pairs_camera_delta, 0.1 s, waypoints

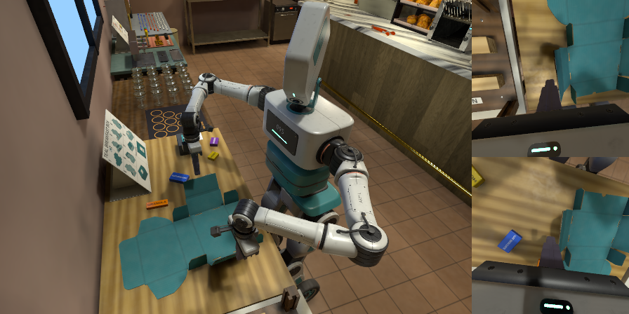R -175 67 1261, 5 84 53, 34 49 -80, 0. L 14 331 936, -5 70 72, -40 -67 62, 0. Base. Camera 1008, 0 -77 -64

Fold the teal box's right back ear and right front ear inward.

R: position x=-7 y=-4 z=-5 rotation rx=+0.1 ry=+3.1 rz=+2.5 grip=+9 | L: position x=+3 y=-13 z=+0 rotation rx=+0.9 ry=-0.2 rz=+0.3 | base forward=+0 left=+0 turn_left=+0.0
